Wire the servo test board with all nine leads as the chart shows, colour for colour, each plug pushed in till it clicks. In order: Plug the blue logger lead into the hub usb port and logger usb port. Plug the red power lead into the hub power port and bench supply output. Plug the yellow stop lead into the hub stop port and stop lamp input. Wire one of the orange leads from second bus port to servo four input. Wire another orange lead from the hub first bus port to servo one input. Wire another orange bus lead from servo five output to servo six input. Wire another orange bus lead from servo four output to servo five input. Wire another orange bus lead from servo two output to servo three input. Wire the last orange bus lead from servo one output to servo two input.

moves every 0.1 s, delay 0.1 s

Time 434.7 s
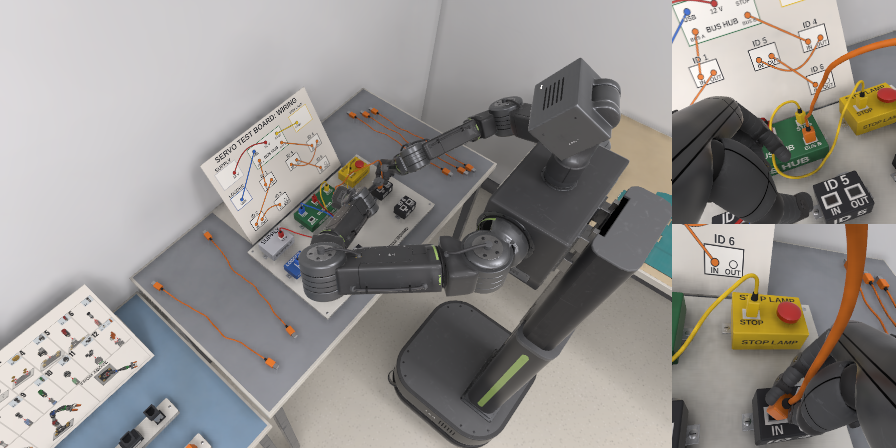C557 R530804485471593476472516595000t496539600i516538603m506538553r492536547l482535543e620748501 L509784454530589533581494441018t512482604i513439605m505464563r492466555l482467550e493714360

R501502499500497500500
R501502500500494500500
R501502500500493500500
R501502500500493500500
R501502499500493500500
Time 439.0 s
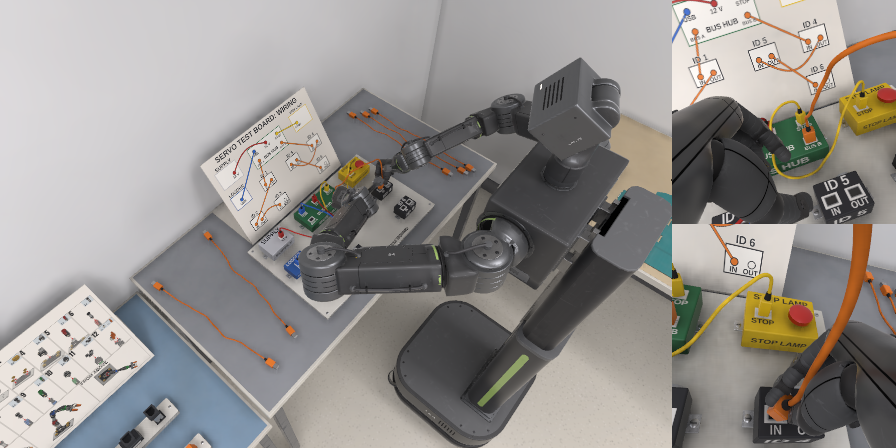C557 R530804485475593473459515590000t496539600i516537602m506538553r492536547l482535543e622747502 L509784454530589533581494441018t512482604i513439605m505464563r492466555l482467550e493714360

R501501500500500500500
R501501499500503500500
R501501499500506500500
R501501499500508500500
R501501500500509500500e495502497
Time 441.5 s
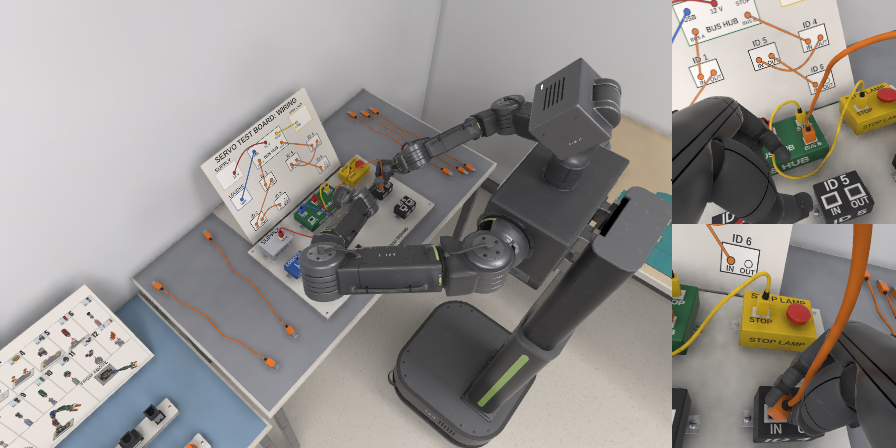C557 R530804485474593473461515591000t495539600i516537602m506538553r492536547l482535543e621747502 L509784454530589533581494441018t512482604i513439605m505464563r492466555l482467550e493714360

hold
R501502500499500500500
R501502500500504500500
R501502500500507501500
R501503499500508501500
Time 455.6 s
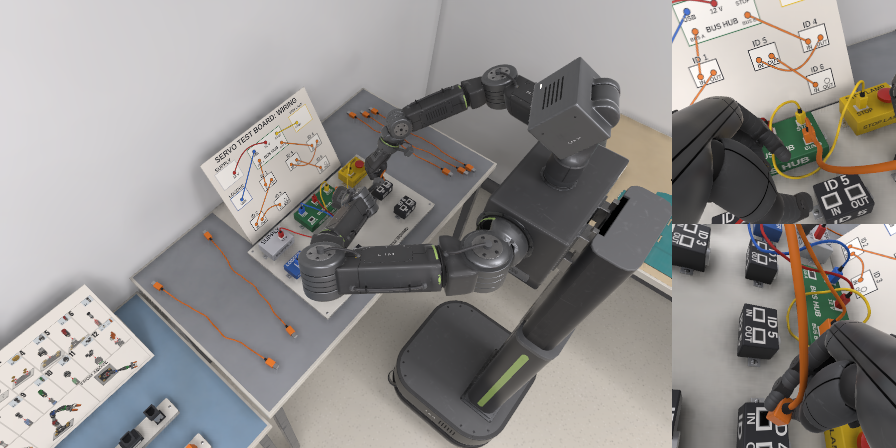C557 R531799483525596488408519464000t495544598i516533600m506539553r492536547l482535543e611728507 L509785454530589533581494441018t512482604i513439605m505464563r492466555l482467550e493714360

R502501498501476496500e480502490
R501501498501477496500
R501501498501478497500
R502501499501479497500
R502501499500482497500
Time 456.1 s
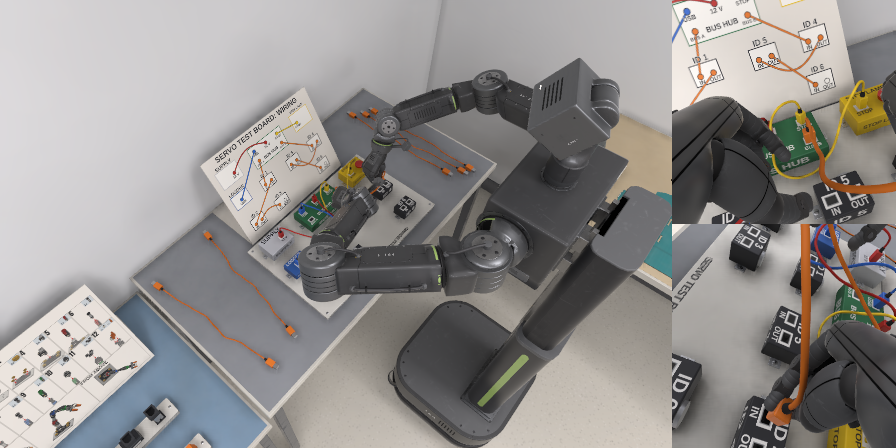C557 R532800483532595498426524437000t495544598i516533600m506539553r492536547l482535543e603729504 L509785454530589533581494441018t512482604i513439605m505464563r492466555l482467550e493714359

R502501499500487497500
hold
hold
R501499500501499500500
hold
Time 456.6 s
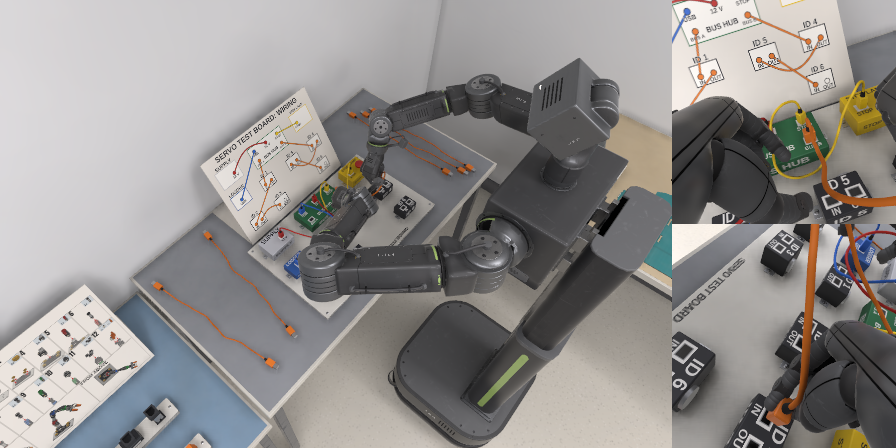C557 R532800483535594504439526426000t495544598i516533600m506539553r492536547l482535543e599730501 L509785454530589533581494441018t512482604i513439605m505464563r492466555l482467550e493714359

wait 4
R502500500
hold
hold
hold
R501501499
R501504499
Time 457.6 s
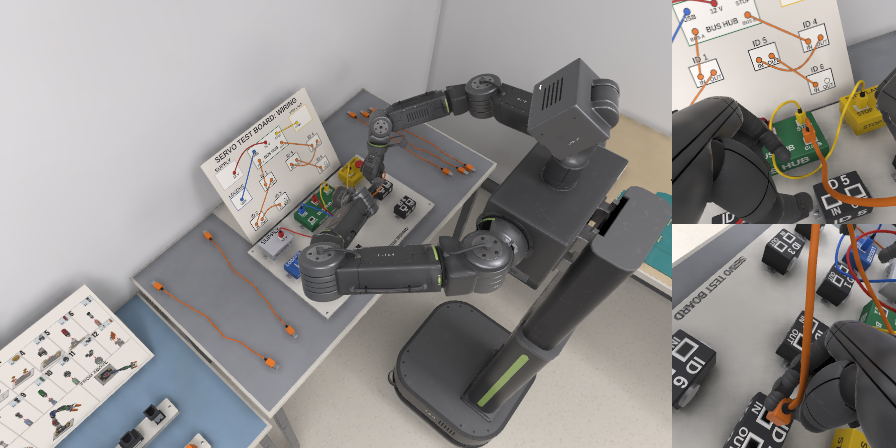C557 R532800483535594505439526426000t495544598i516533600m506539553r492536547l482535543e599730501 L509785454530589533581494441018t512482604i513439605m505464563r492466555l482467550e493714359

R501508499501499501500
R501510499
R502510499
R502508499500498500500
R502505499500497500500
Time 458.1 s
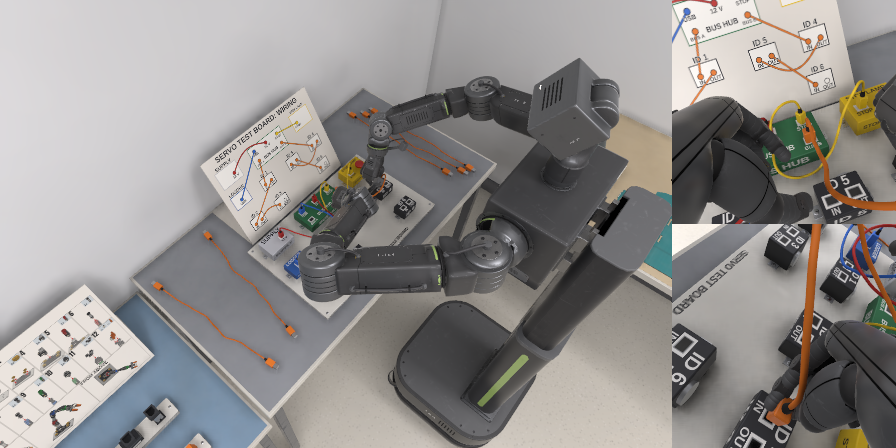C557 R532803483534594506439527425000t495544598i516533600m506539553r492536547l482535543e599731500 L509785454530589533581494441018t512482604i513439605m505464563r492466555l482467550e493714359

R501502499500496500500
R501501499500495500500
R501500499500495500500
hold
R502500500500499500500
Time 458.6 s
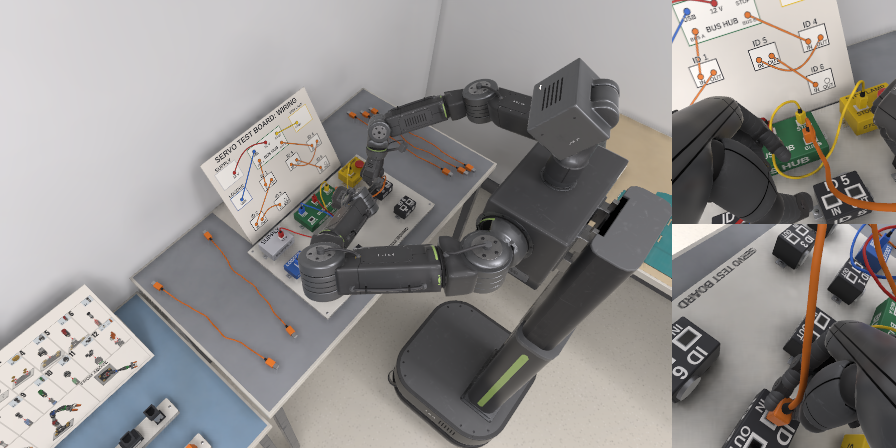C557 R532805483534594507443527422000t495544598i516533600m506539553r492536547l482535543e598732499 L509785454530589533581494441018t512482604i513439605m505464563r492466555l482467550e493714359

R501500500500502500500
R501500500500504500500
R501500500500506500500
R501500500500506500500
R501500500500506500500e501497501
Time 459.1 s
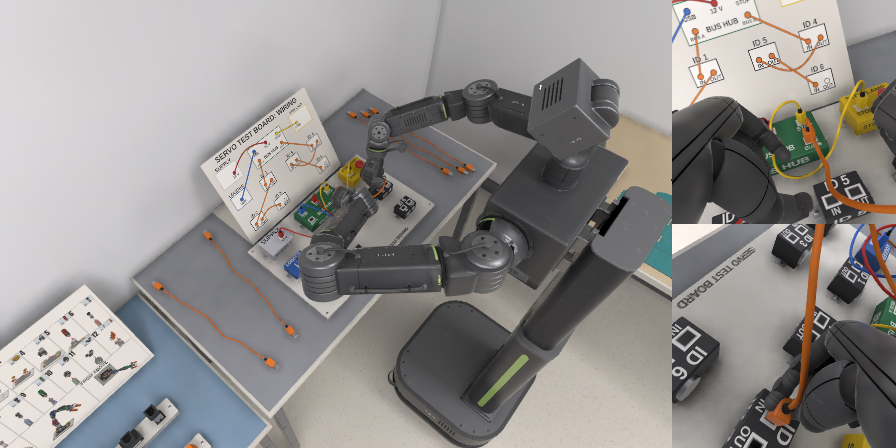C557 R532805483534594507442527423000t495544598i516533600m506539553r492536547l482535543e598732499 L509785454530589533581494441018t512482604i513439605m505464563r492466555l482467550e493714359

R501500500500506500500
R501500500500506501500
R501500500500505501500
hold
R501500500500501500500
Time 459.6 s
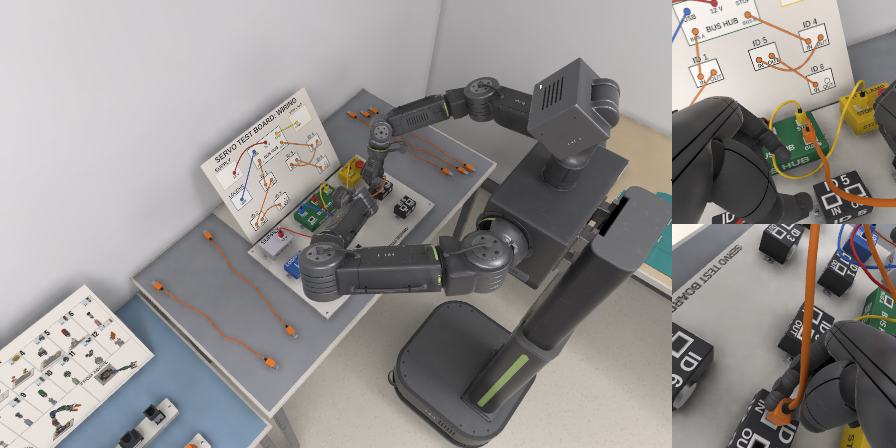C557 R532805483534594504435526428000t495544598i516533600m506539553r492536547l482535543e599731500 L509785454530589533581494441018t512482604i513439605m505464563r492466555l482467550e493714360

R502500499500498500500
R502500499500496500500
R502500499500494500500
R502500499500494500500
R502500499500494500500
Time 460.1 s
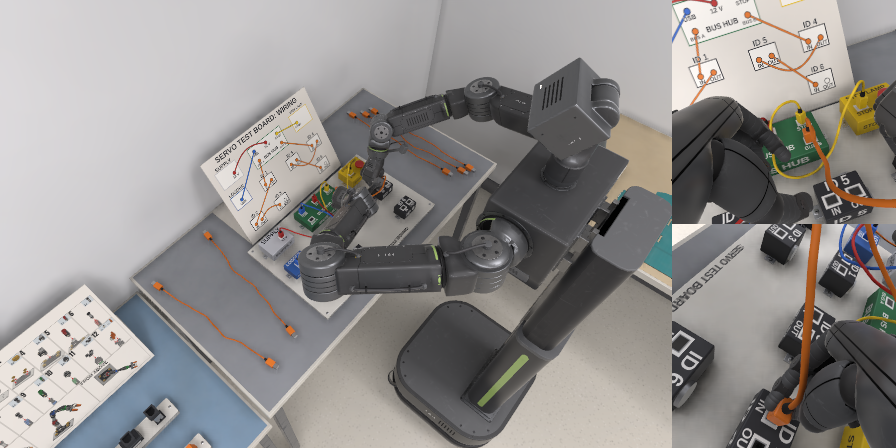C557 R532805483534594505437526427000t495544598i516533600m506539553r492536547l482535543e599732500 L509785454530589533581494441018t512482604i513439605m505464563r492466555l482467550e493714360

R502500499500494500500
R502500499500494500500
R501500500500495500500
R501500500
R501500500500500500500
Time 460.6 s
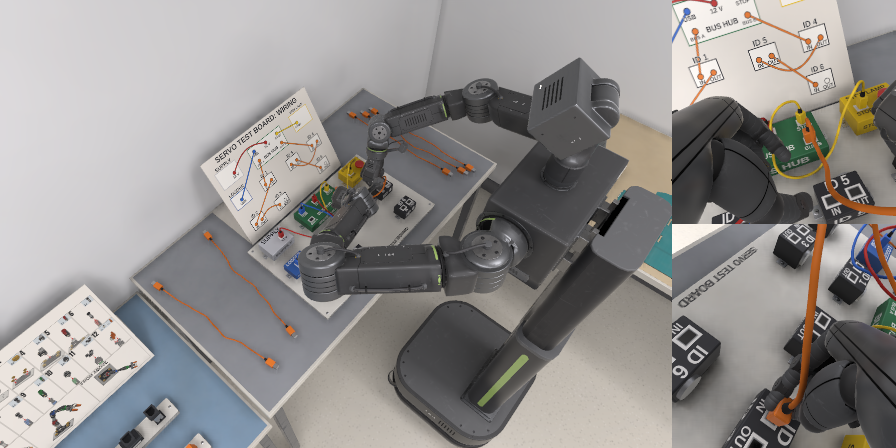C557 R532805483534594507443526422000t495544598i516533600m506539553r492536547l482535543e598732499 L509785454530589533581494441018t512482604i513439605m505464563r492466555l482467550e493714360

R502500500500502500500
R501501500500504500500
R501501500500505500500
R501502500500505500500
R501503500
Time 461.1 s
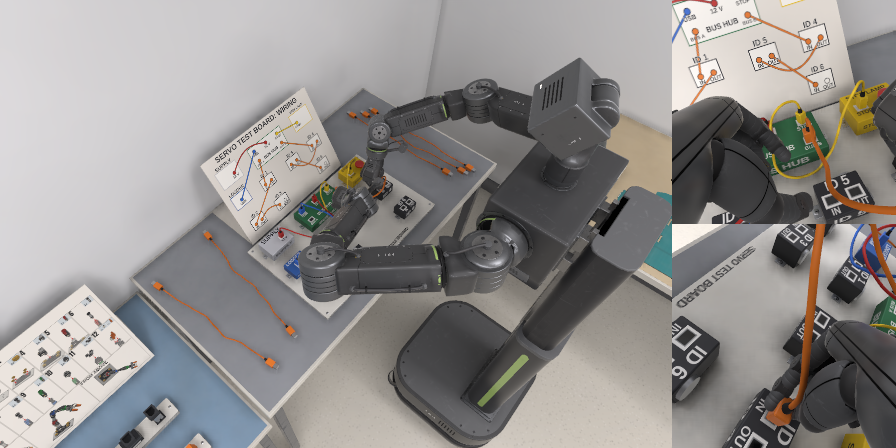C557 R532805483534594507442527423000t495544598i516533600m506539553r492536547l482535543e598732499 L509785454530589533581494441018t512482604i513439605m505464563r492466555l482467550e493714360

hold
hold
hold
R502503500
hold
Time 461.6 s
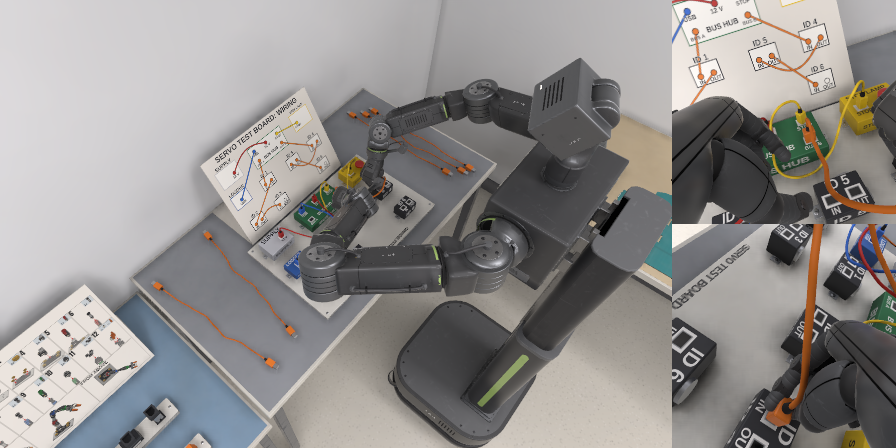C557 R532806483534594506439527425000t495544598i516533600m506539553r492536547l482535543e598732499 L509784454530589533581494441018t512482604i513439605m505464563r492466555l482467550e493714360

R502504500
R502504500
R502506500
R502507500
R502508500
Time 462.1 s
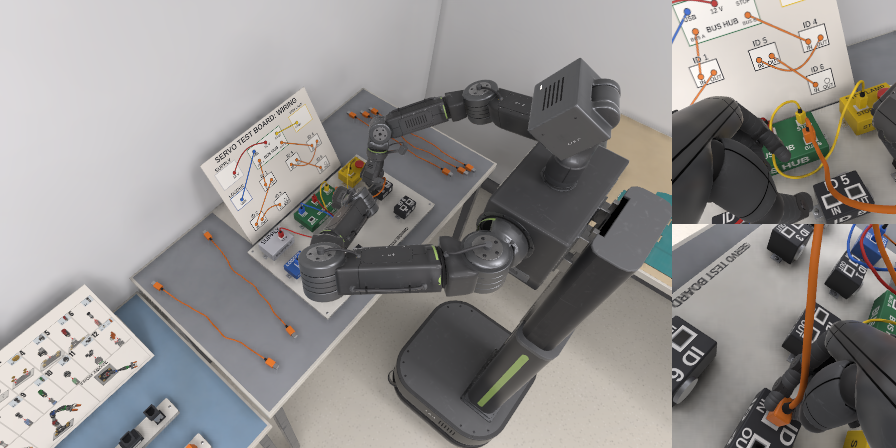C557 R532807483534594506439527425000t495544598i516532600m506539553r492536547l482535543e598733499 L509784454530589533581494441018t512482604i513439605m505464563r492466555l482467550e493714360

R502509501
R502509501
R503509501
hold
hold
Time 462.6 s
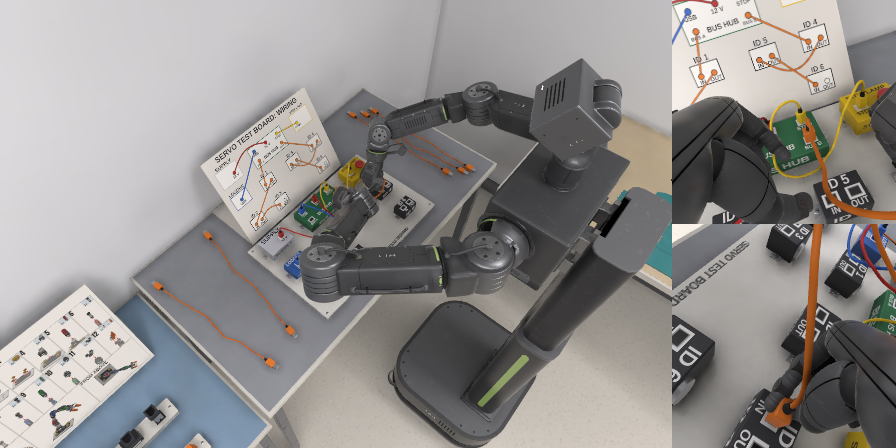C557 R531807482534594506439527425000t495544598i516532599m506539553r492536547l482535543e597733498 L509784454530589533581495441018t512482604i513439605m505464563r492466555l482467550e493714360

hold
hold
R504509502
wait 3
R504507502
hold
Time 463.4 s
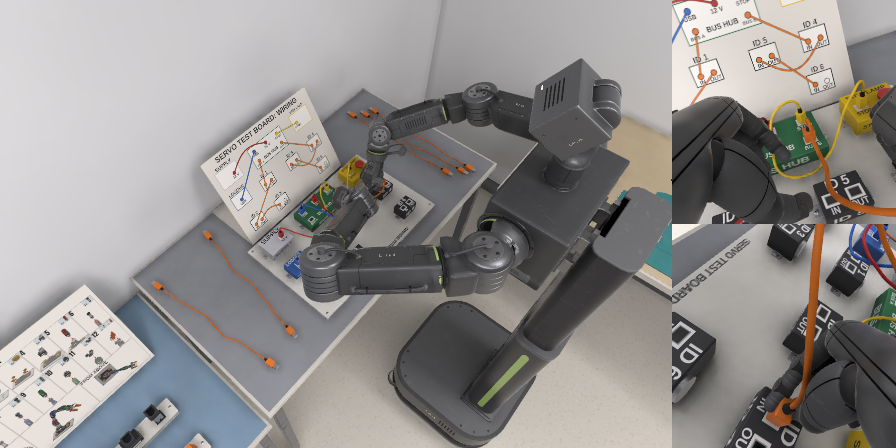C557 R532808483534594506439526425000t495544597i516532599m506539553r492536547l482535543e598734498 L509784454530589533581494441018t512482604i513439605m505464563r492466555l482467550e493714360

R503508501
R503508501
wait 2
R503507501t516506500i500501500m500499501r499500501l500500501
R503506501t513493504i498512504m500500502r500500503l501498502
R503504501t515477507i497526507m500499504r500498507l501498505
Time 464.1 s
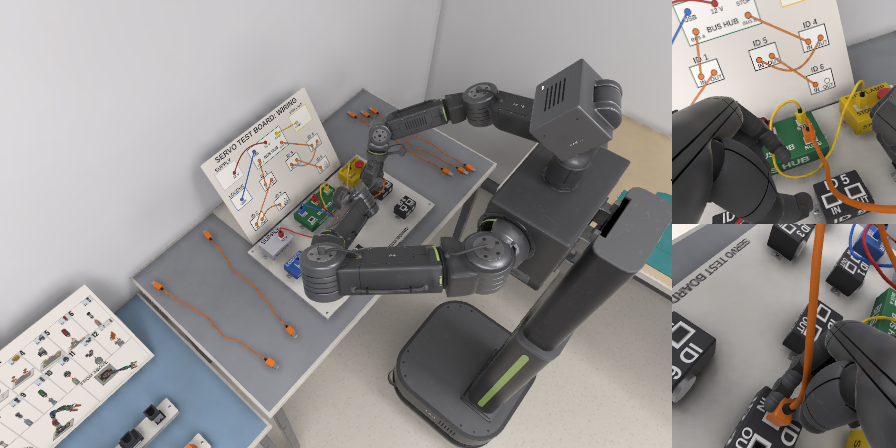C557 R532808483534594506439526425000t495544597i516532599m506538553r492536547l482535543e597734498 L509784454530589533581495441018t512482604i513439605m505464563r492466555l482467550e493714360

R503503501t514472507i497532507m500499506r500499505l501498506
R503502501t518471506i496533504m500500505
R504501500t522478503i496528501m500500505r500500502l500500502
Ri496528502m500499504l500500501
Rt502500500i496526501m499500501
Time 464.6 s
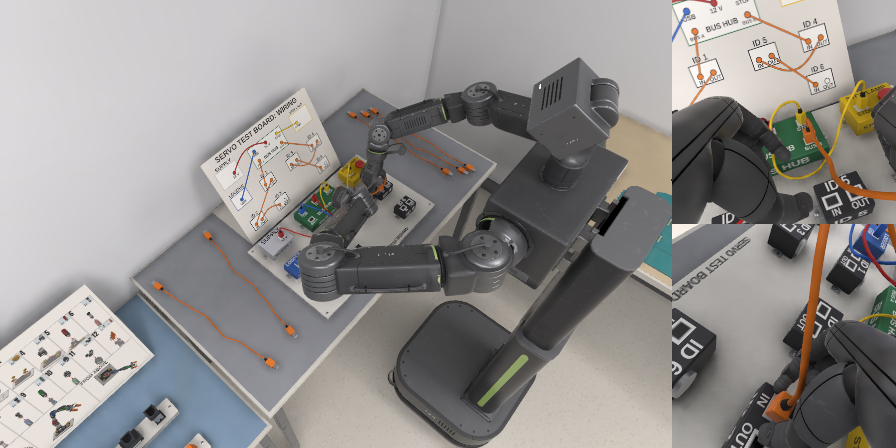C557 R532808484534594506439526425021t512512604i514553602m506538560r492534554l482533549e598734498 L509784454530589533581494441018t512482604i513439605m505464563r492466555l482467550e493714360

Rt496505500i500499500m500499501r500500501
Rt495506500i502489501
R502498500
R502497500i501494500
R502497500
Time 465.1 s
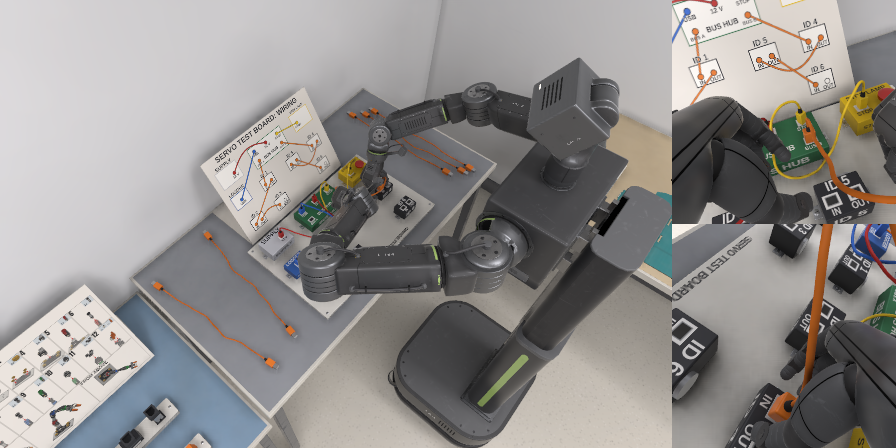C557 R532809483534594506440527425025t513514604i512567605m506536562r492534555l482533550e598734498 L509784454530589533581494441018t512482604i513439605m505464563r492466555l482467550e493714359

R501496500i500499500
R501496500
hold
hold
hold
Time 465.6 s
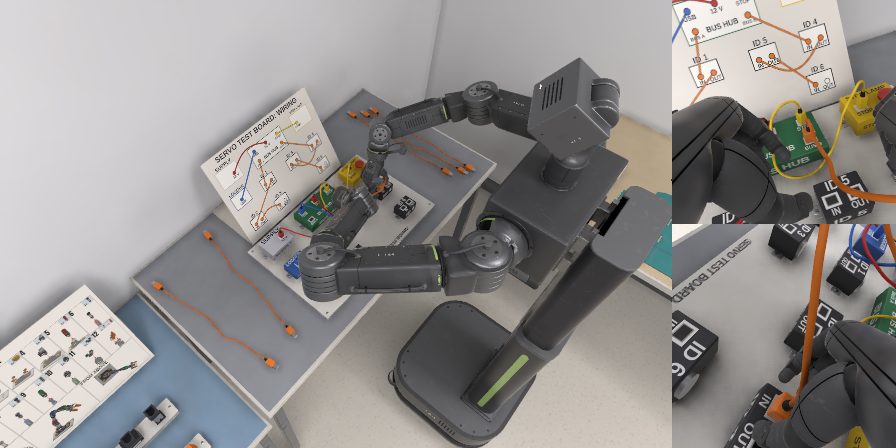C557 R532808483534594506439527425023t513515604i513564605m506536562r492534555l482533550e598733499 L509784454530589533581494441018t512482604i513439605m505464563r492466555l482467550e493714359

hold
R500496501t500501500i500499500 L502492502500502500500t500503500i500498500
R499492502t500506499i500494499m500500499 L504482505500505501500
R497485504500501500500t500501500i500498500m499500500 L507466510501509501500
R496480506500502500500t500504500i500496500e498495501 L510453516501512501500e499466510
R495473508500505500500t500510498i501490498m500500498r500500498l500500498e499483506 L514448525501514501500e499461519
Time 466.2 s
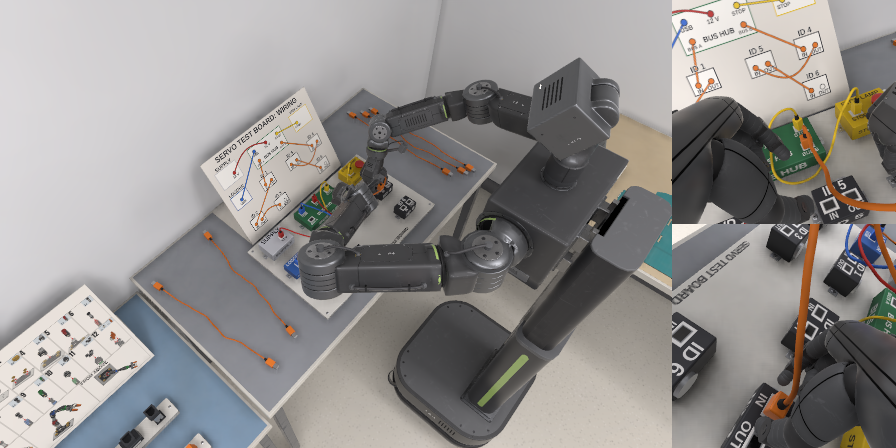C557 R532806484534594506439527425018t513518604i513561605m505536562r492534555l482533550e598733499 L509780455531589532578495438022t512485604i513437605m505464563r492466555l482467550e493711360

R497469510500510500500t500502500i500497500m500501500r500499500l500501500 L518450535501516502500e502462529
R499466512500516500500t500497501i500504501r500500501l500500501 L524458546501517502500e506467543
R502464514500520500500m500500502l500500501 L529466554501517502500e510474554
R505465514500523500500m500500501 L532472560501517502500e514477558
R508466514500525500500 L534475562501517502500e519480561
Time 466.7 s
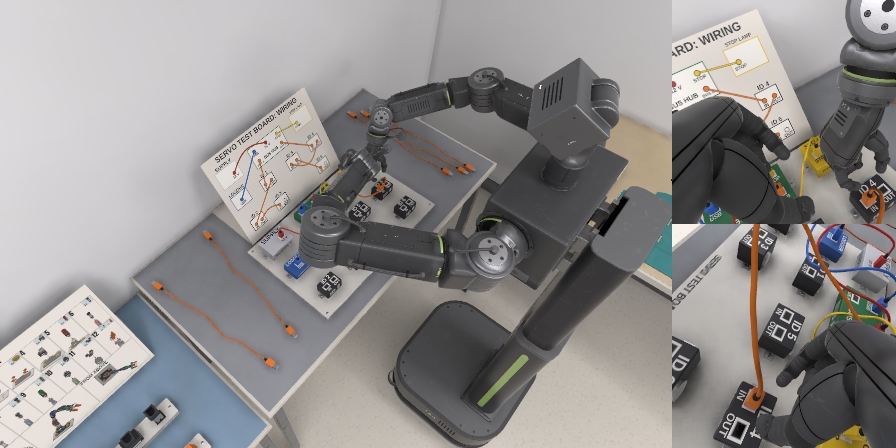C557 R530794488535594501429527435017t513519604i513561605m505537562r492534555l482533550e601725504 L517762470536590526563497422022t512485604i513437605m505464563r492466555l482467550e494697372

R511471512500525500500t500499500 L534476563501517501500
R515476510500525500500 L533477561502517501500
R517481509500525500500 L530479555502515501500
R519484508499526500500 L525483546502513501500
R520485508499526500500 L518488531
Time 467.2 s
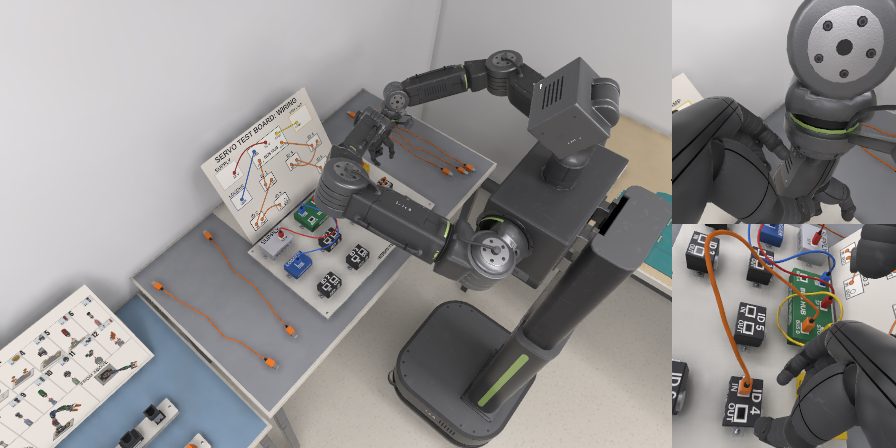C557 R534783493533594489411527464019t513517605i513562606m505537562r492534556l482533550e612717511 L530753494539590517543499410022t512485604i513437605m505464563r492466555l482467550e503691395

R520485506500525500500 L511492518501505501500
R520482507500522500500 L505496507
R521479507501519500500
R526472508501510502500 L500500499501500500500
R532467509502500504500
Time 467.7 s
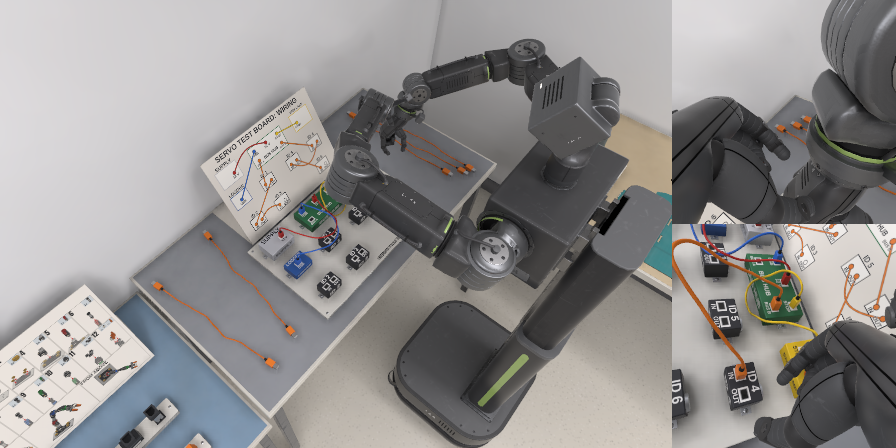C557 R542776496526594479403526495019t513517605i513562606m505537562r492534556l482533550e626712515 L534749503539591515536500407022t512485604i513437605m505464563r492466555l482467550e507693403

R542468511503490506500
R552474514504482508500 L501499498
R562483517504478508500 L501499498
R567492518504476509500
R568500518504476508500
